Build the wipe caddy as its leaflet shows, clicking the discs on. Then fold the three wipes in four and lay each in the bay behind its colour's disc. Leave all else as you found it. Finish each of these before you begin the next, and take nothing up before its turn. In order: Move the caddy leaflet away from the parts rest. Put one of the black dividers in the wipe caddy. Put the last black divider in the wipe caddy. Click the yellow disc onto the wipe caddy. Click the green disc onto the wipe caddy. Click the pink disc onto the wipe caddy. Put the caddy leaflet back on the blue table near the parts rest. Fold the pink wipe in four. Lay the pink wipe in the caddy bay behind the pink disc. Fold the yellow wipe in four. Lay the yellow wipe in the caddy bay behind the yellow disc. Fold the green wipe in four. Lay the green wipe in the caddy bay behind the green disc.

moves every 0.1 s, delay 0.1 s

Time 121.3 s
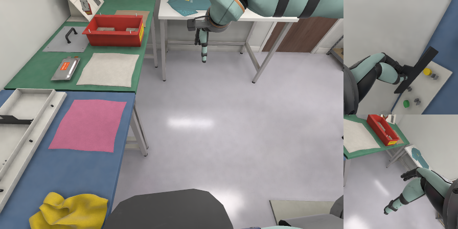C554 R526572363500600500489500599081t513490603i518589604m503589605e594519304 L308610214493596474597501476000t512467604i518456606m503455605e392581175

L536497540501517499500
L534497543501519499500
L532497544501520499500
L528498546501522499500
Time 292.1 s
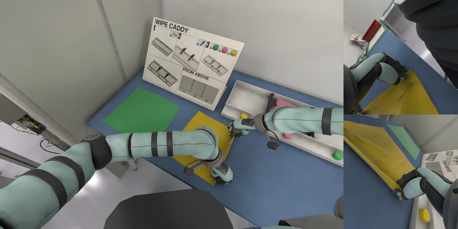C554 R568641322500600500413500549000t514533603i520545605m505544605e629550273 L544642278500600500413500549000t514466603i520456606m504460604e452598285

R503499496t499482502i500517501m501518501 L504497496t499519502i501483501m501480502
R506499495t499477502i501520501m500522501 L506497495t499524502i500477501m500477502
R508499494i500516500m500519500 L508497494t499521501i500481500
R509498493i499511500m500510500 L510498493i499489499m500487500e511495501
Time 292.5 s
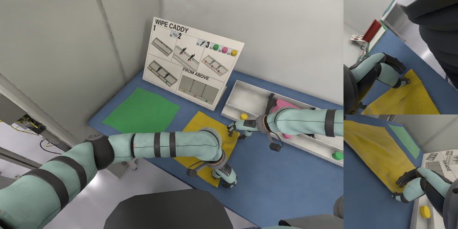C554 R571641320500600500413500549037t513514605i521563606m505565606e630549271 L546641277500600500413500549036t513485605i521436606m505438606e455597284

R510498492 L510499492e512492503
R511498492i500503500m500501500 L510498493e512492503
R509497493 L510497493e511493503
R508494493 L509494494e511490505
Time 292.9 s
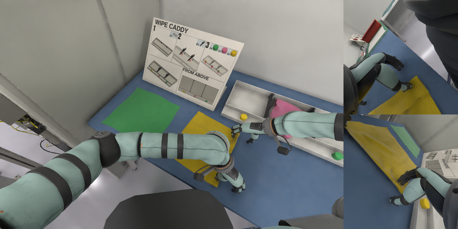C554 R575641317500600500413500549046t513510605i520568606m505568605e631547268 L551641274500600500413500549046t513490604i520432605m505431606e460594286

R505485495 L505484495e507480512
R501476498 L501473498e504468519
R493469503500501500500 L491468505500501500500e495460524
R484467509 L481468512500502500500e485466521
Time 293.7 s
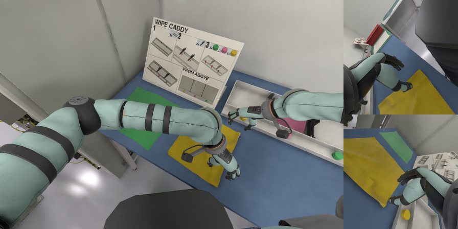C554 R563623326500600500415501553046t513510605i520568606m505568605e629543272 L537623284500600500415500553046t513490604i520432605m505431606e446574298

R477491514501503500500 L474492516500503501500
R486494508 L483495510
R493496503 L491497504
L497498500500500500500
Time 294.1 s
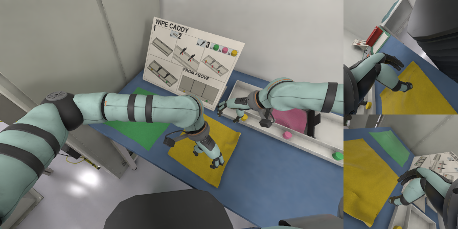C554 R556621331500600500416500555046t513510605i520568606m505568605e627545277 L529621289500600500416500555046t513490604i520432605m505431606e439573299

hold
hold
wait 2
L498499500
hold
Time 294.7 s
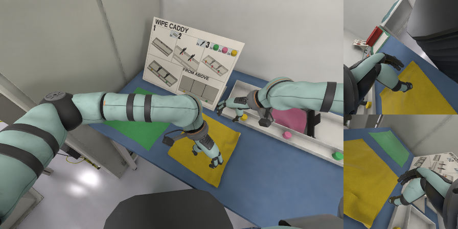C554 R556621331500600500416500555046t513510605i520568606m505568605e627545277 L529621290500600500416500555046t513490604i520432605m505431606e439573299

hold
hold
R499508498500501500500t500501500i500499500m500499500 L499508498t500499500i500501500m500501500
R499519497 L498519498500501500500
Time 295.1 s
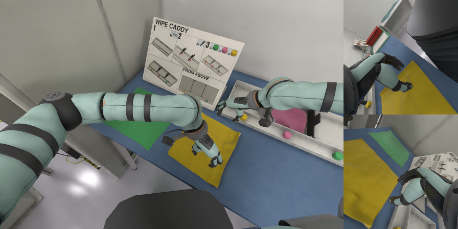C554 R556623331500600500417500555046t513510605i520568606m505568605e626546278 L529623290500600500416500555046t513490604i520432605m505431606e439574299

R499527496500501500500 L498528499
R498532496 L498532498500501499500
R499529497501501500500 L498529498500501499500
R499523497 L498523499
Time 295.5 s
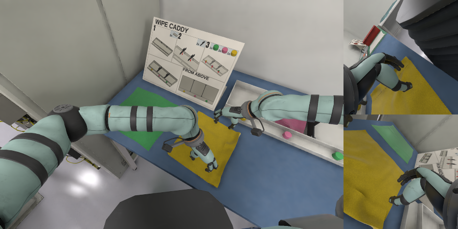C554 R556636330500600500417500557044t513511605i520568606m505568605e625554280 L528636289500600499417501556045t513489604i520432605m505432606e439583295

R499517498 L499517499
R499511498500500500500 L500512499
R500505499 L499505499
hold
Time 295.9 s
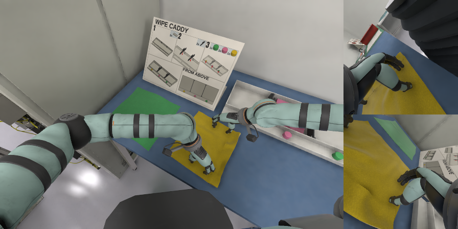C554 R556642330500600500418500557044t513511605i520568606m505568605e624558280 L528642290500600499417501556045t513489604i520432605m505432606e440586293

hold
hold
R499499499 L500500499
R499500499 L500503499
R499501499t499500500 L499504499
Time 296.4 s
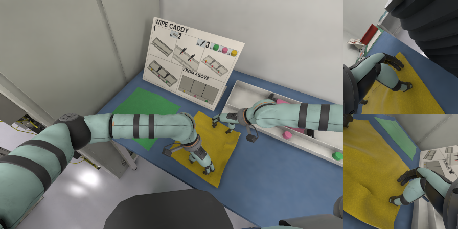C554 R556642330500600500418500557044t513511605i520567606m505568605e625559281 L528643290501600499417501556044t513490604i520433605m505433605e440587293

L499506499t500499500
R499502499 Li500499500
L498505500m500499500
R500502499t500501499m500501500 Lt501498500
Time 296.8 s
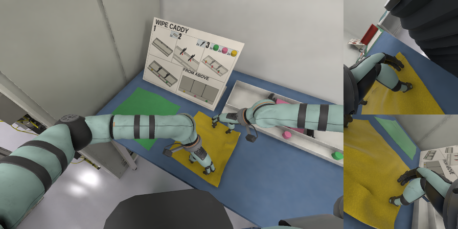C554 R556643330500600500418500557044t513510604i520567605m505567605e624559281 L529643290501600500417501556045t512490604i520433605m505433605e440587293

Lt501497500i500498500
Rt500502500i500501500
Rt500502500 Lt501497501m500499501
hold
Rt500507500i500494500m500495500 Lt500493500i500505500m500505500
Rt500512500i500489500m500489500 Lt500488500i500511500m500511500
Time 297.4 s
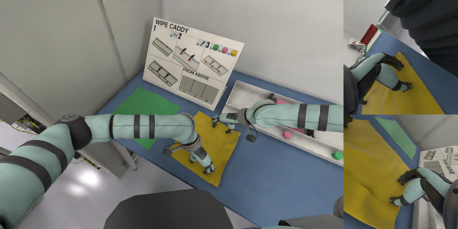C554 R556643330500600501418499557042t512511604i520567605m505566605e625559281 L529643290500600500417500556044t512490605i520434605m505433605e440587294

Ri500488500m500488500 L499504499i500512500m500512500
Rt500512500i500500499m500488500 Lt500499500i500512500m500499500
Rt500511500m500489500 L498505500i500512500m500498500
R501502498i500502499m500495500 Lt501488498i500503499m500506498
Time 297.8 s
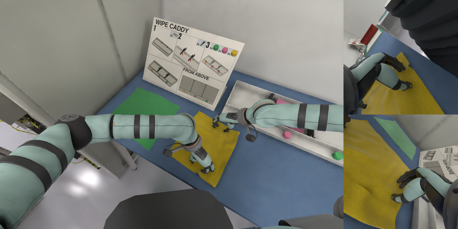C554 R556642330500600501418499557026t512520605i520565605m505554605e625559281 L529643290501600500417501556036t512489605i520445606m505435605e440587293

Rt501497500m500495500 Lt502476495i499507497m500513497
R499501500t501506498i500496500m500498499 Lt503466490i498511495m500518495
Rt502517495i499489499m500492497 Li498512496
R499502499t503529489i499484497m499489494 Lt503470490i499509497m499509497
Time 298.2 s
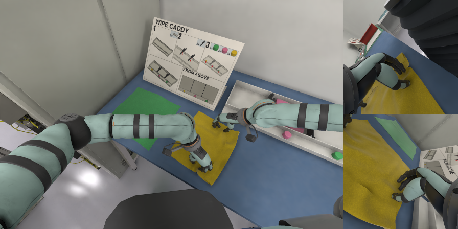C554 R557642330500600500418500557020t512523604i520563605m505548604e625559281 L528643290500600500417500556003t513468600i519454602m505451601e441587293

R500502499t504529488i499486497m499489494 Lt502485494i499508498m499506498
Rt502519491i499487497m499491495 L500502498m500506499
Rm500490496 L500503498t502485494i499509498m500506499
R500502498 L500504499t502483493i499510497m500506499
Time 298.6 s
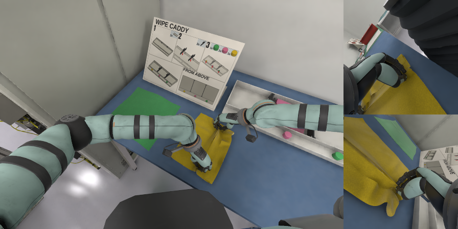C554 R556643330500600501418499557000t515541599i520553603m504542602e625559281 L529643290501600500417501556000t514467601i519456603m505455602e440587293

Rt501512494i499492498m501491496 L499505499t502481492m499507498
Rt501513494i499491498m500492497 Lt502480491i498510496m500507497
Lt502480491i498510496m500508496
Ri499490498 Lt502481492i498510497m500507497
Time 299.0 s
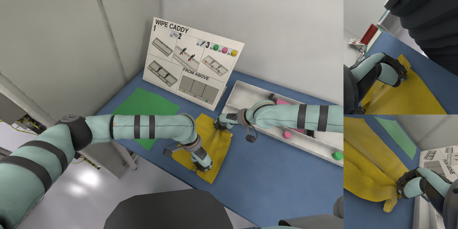C554 R556643330499600501418499557000t516543599i520553604m505535599e625559281 L529643290501600499417501556000t514467602i519457603m506456602e440587293

Rt500510495m500498500 Lt502482493
Rt499507497i499492498m500500501 Lt501483494i497508498m499506498
Rt499506498i499493498 Lt501485495
R500501499m500500501 L498505499
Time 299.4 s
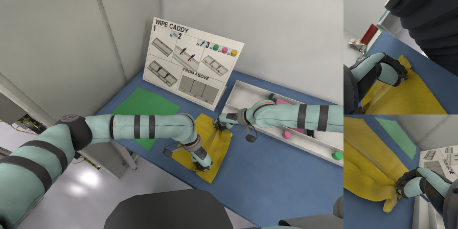C554 R556643330499600501418499557000t516542600i520553604m505535601e625559281 L529643290501600499417501556000t513468603i519458604m505457603e440587293

R500500499t499505499i499494499 L498504500m499504499
R501499499 L499503500t501486495
R501496499 L499500500
R500492499t499505498i499492498 L499495500i499508497
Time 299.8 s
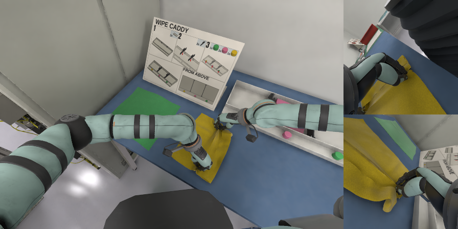C554 R556642330500600500418499557000t516543601i520554605m505535602e625558281 L529643290500600500417501556000t513467603i518457605m504457603e440587293

R499486499m499499500 L499488499
R499480499 L498481498
R499479499 L498481498t502492497
R498484498 L499485499m500503498
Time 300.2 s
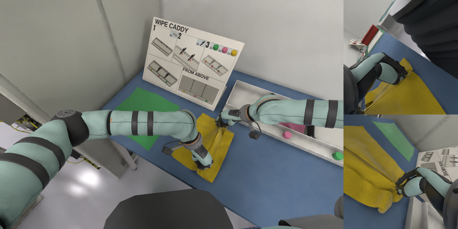C554 R556635330500600500418500557000t515542601i520553605m504535602e626554279 L528636289500600500417500556000t512462601i519459604m504459603e439583295

R498491499 L500490499
R499496499
hold
hold
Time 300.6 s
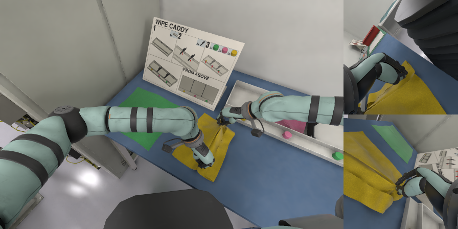C554 R556633330500600500418500557000t515542601i520553605m504535602e626552279 L528634289500600500417501556000t512462602i519459605m504458603e439581295

L499498500500498500500
L499498501500497500500t502497499i499503499m501500500
L500500502500498500500t501508502i501492501m501491502
L500501502t500519503i502484501m501484502
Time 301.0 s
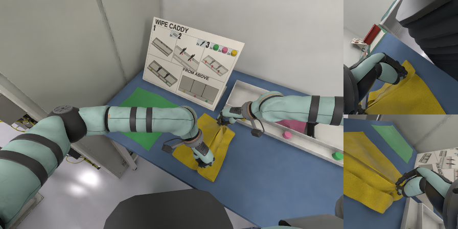C554 R556633330500600500418500557000t515542601i520553605m504535602e626552279 L528634290500600499416501554000t513463602i520457605m505456604e439581295

L499503501t500520502i501482500
L499505499i500485500m500487501
L499507499t500508500i499492500
L499509499
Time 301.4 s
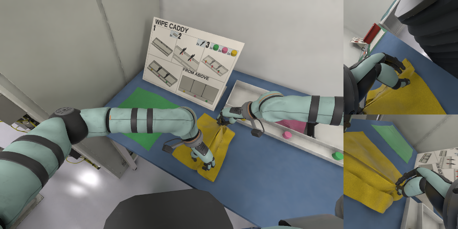C554 R556633330500600500418500557000t515542601i520553605m504535602e626552279 L528637291500600499416501554029t513481604i520439605m505440605e439583295

L499510499
L499510499
L499508499
L500505498
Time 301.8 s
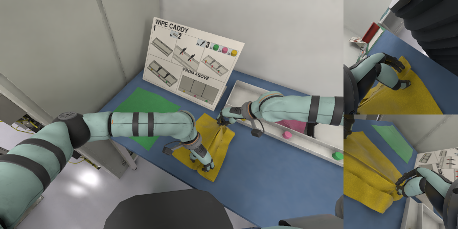C554 R556633330500600500418500557000t515542601i520553605m504535602e626552279 L528641291500600499416501554032t513483604i520438605m505438605e439586293

hold
L499500499
hold
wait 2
L499500499
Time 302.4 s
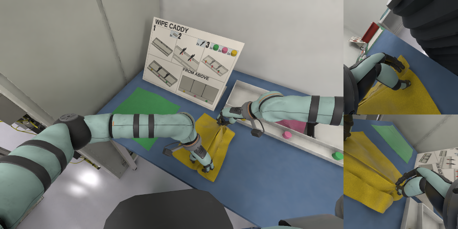C554 R556633330500600500418500557000t515542601i520553605m504535602e626552279 L528643291500600499416501554032t513483604i520438605m505438605e440586293

L499501499
L499503499
L499504499
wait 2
Lt500494500i500505500m500505500
L499503500t500489500i500511500m500511500
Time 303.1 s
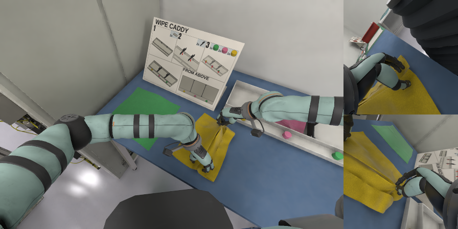C554 R556633330500600500418500557000t515542601i520553605m504535602e626553279 L529643291501600499416501554032t513484604i520439605m505440605e440587293

Lt500488500i500512500m500512500
L498503500t500494499i500506499m500504499
L497503500t502483495i499512496m500506497
Lt503475490i498519494m499511495
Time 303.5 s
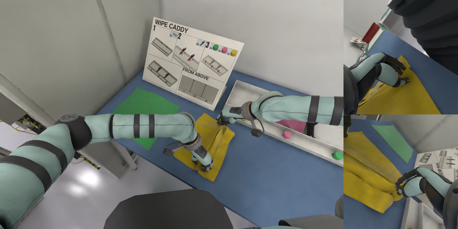C554 R556633330500600500418500557000t515542601i520553605m504535602e625553279 L529642291501600499416501554016t513474604i520442606m505448604e439587293

Lt503473488i497520493m499513494
Lt502483492i497515495
Lt502484492
L499502500i498513495m500509496
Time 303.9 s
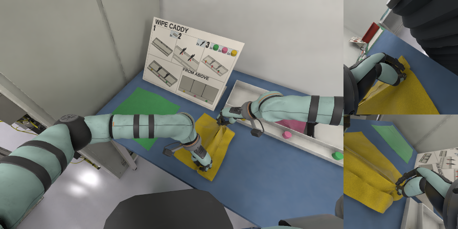C554 R556633330500600500418500557000t515542601i520553605m504535602e626553279 L529643291501600499416501554000t513463601i519450604m504453603e440587293

Lt502484492i498514495
Lt502483492m500510496
hold
Li498514495m500511495
Lm500510495
Lt502486494i499512496m500509496
L498502500t502488495m501508497
L498501500t502489495i499511496m501507497
L498500500t501489496i499510497
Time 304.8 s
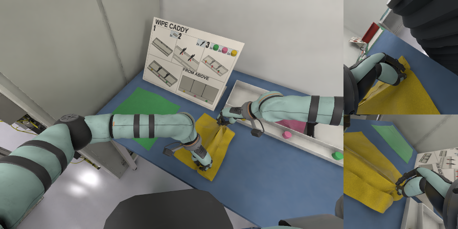C554 R556633330500600500418500557000t515542601i520553605m504535602e626553279 L529643291501600499416501554000t514464602i520451605m505453604e440587293

L498497499t501490496m499507497
L498492499
L499486499t501490496
L500481498m500507497
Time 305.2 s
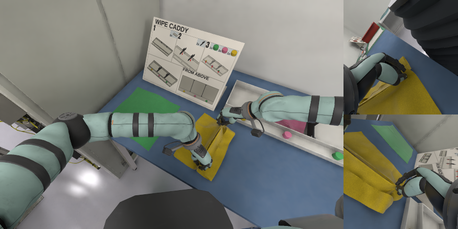C554 R556633330500600500418500557000t515542601i520553605m504535602e626552279 L528639291500600500416501554000t514465602i520452605m504453604e439585294

L499481498
L499485499
L499491499t500490496
hold
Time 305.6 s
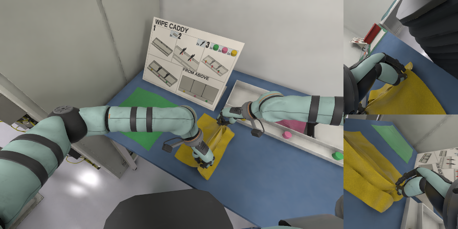C554 R556633330500600500418500557000t515542601i520553605m504535602e626552279 L528633290500600500416500554000t514465602i520452605m505453605e439581296

L499498499
hold
hold
R498486498500499500500 L501487497500499500500
R498473498500498500500 L502474495
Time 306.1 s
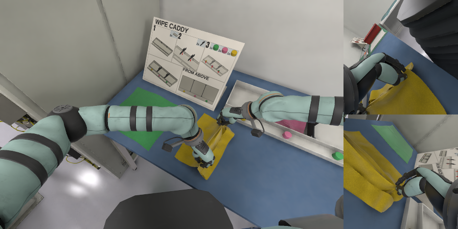C554 R556631329500600500417500556000t515542601i520553605m504535602e626551278 L529631290500600499415500553000t514465602i520452605m505453605e439580296

R497464497500497499500 L503464494501498500500
R497459496500496499500 L504458493500497500500
R497458496500496500500 L503458493500498500500
R497462497500496500500 L503462494500498500500
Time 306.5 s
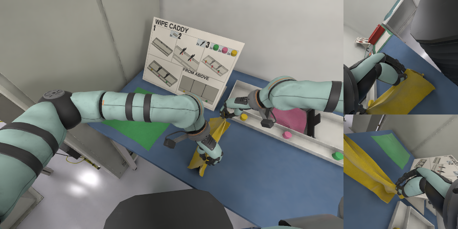C554 R555612329500600501414500551000t515542601i520553605m504535602e628542275 L531612288500600500413500550000t514465602i520452605m505453605e439569300

R497471498500497500500 L502471495
R497480498499498500500 L501480496
R498489499 L500490498
L500496499
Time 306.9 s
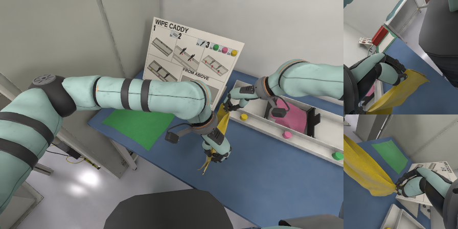C554 R555605328501600500413500549000t515542601i520553605m504535602e628538274 L531606287500600500413500549000t514465602i520452605m505453605e440562302

hold
hold
hold
hold
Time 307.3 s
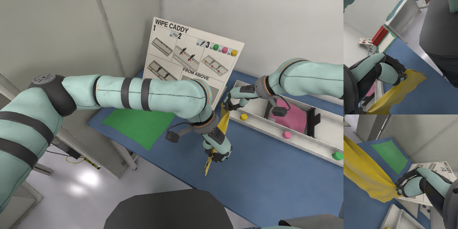C554 R555605328501600500413500549000t515542601i520553605m504535602e628538274 L532605287500600500413500549000t514465602i520452605m505453605e440562302

hold
hold
hold
hold
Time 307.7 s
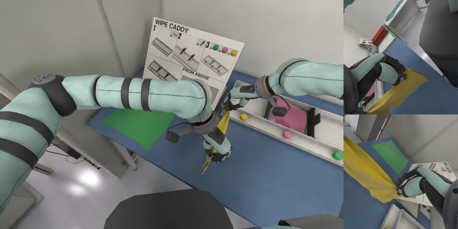C554 R555606328501600500413500549000t515542601i520553605m504535602e628538274 L532605287500600500413500549000t514465602i520452605m505453605e440562302

hold
hold
hold
hold
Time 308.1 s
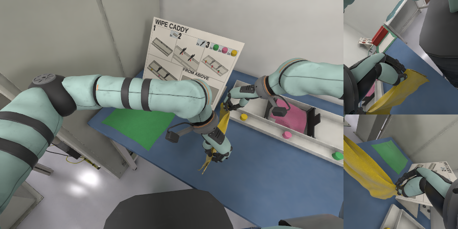C554 R555606328501600500413500549000t515543601i520553605m504535602e628538274 L532605287500600500413500549000t514465602i520452605m505453605e440562302

hold
hold
hold
hold
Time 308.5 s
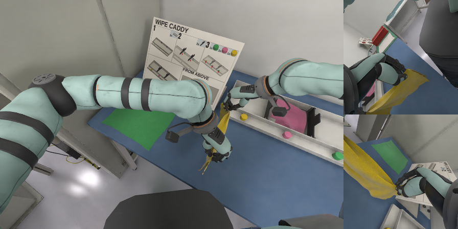C554 R555606328501600500413500549000t515543601i520553605m504535602e628538274 L532605287500600500413500549000t514465602i520452605m505453605e440562302

hold
hold
hold
hold
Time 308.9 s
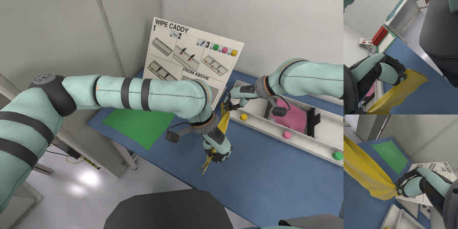C554 R555606328501600500413500549000t515543601i520553605m504535602e628538274 L532605287500600500413500549000t514465602i520452605m505453605e440562302

hold
hold
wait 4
R498499500 L497500499
R491505503 L490505503
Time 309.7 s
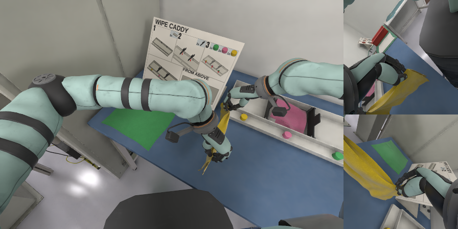C554 R554606328500600500413500549000t515543601i520553605m504535602e628538274 L531606287500600500413500549000t514465602i520452605m505453605e439563302

R483511508 L483511508
R477515511 L478515512
R475516512500500499500 L476517513500499499500
R476517511499500497500 L476518512499500497500
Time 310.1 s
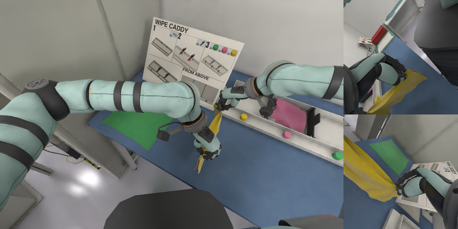C554 R546612333501600499413501549000t515543601i520553605m504535602e623545284 L523612292501600500413501549000t514465602i520452605m505453605e431568300

R477517511498500495500 L476518512497500496500
R477517511497500494500 L477518512496500494500
R476518512497500493500 L477518512496500493500
R476518512497500492500 L476519512496500493500
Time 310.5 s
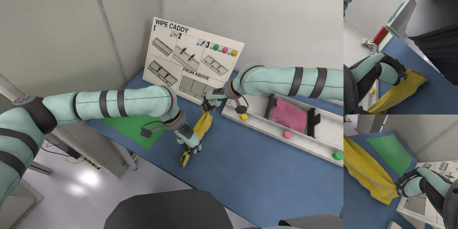C554 R536621339510599494413512548000t515543601i520552605m504535602e612552296 L513621297510599494413512549000t514465602i520452605m505453605e420577293

R476517512496500492500e467509527 L476519512496500493500
R477518511496500492500 L477519512496500493500
R477517511497500493500 L477518512496500493500
R478516511497500494500 L477517511497500494500
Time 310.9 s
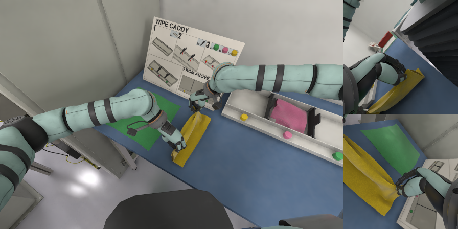C554 R526630344522597487415525547000t515543601i520552605m504535602e598557306 L503630303521597487416525548000t514465602i520452605m505453605e413586286

R478515512498500494500 L478516511497500494500
R478515511498500494500 L479515511497500494500
R480514510498500495500 L480514510497500495500
R482511509498500496500 L482512509498499496500
